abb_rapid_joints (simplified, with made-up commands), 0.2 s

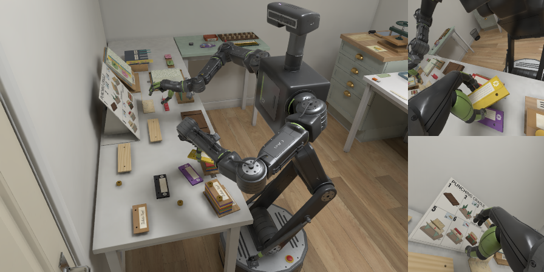R joints 56 78 -79 124 -13 -63 101, 525 -380 174, 64 -20 -74, 71 -23 67, 60, tips 15 9 124, 23 84 125, 6 84 125, -10 40 66, -22 39 59. L joints 72 32 -77 98 108 -78 -63, 384 42 119, 0 1 -100, 57 82 1, 51, tips 15 -12 124, 24 -78 125, 6 -78 125, -10 -41 59, -21 -41 53. Torso joints 464. Base. Camera 602 979 927, -19 -78 -60, -97 23 1
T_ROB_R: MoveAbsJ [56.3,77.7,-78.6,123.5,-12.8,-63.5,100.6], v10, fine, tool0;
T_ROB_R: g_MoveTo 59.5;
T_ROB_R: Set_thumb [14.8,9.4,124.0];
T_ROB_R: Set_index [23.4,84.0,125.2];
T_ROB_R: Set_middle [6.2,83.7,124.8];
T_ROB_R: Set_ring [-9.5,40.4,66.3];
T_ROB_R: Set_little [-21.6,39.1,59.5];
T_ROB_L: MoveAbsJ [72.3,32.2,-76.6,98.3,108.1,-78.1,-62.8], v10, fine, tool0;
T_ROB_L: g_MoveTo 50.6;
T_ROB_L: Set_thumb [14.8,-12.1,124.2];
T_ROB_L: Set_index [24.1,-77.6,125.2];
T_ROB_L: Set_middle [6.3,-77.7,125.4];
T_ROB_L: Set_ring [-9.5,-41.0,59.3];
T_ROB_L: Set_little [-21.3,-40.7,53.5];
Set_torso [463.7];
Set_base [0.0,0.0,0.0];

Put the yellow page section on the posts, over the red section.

T_ROB_R: g_MoveTo 59.3;
T_ROB_R: Set_thumb [14.9,9.9,124.1];
T_ROB_R: Set_index [23.4,83.8,125.2];
T_ROB_R: Set_middle [6.1,83.5,124.9];
T_ROB_R: Set_ring [-9.5,40.5,66.3];
T_ROB_R: Set_little [-20.7,38.8,59.6];
T_ROB_L: MoveAbsJ [72.7,25.6,-77.4,95.9,109.8,-84.1,-70.1], v200, fine, tool0;
T_ROB_L: g_MoveTo 35.9;
T_ROB_L: Set_thumb [15.6,-18.2,124.6];
T_ROB_L: Set_index [23.6,-74.1,124.6];
T_ROB_L: Set_middle [6.2,-74.7,124.9];
T_ROB_L: Set_ring [-9.6,-41.2,59.1];
T_ROB_L: Set_little [-20.9,-40.6,53.4];
Set_base [0.0,-0.2,0.0];
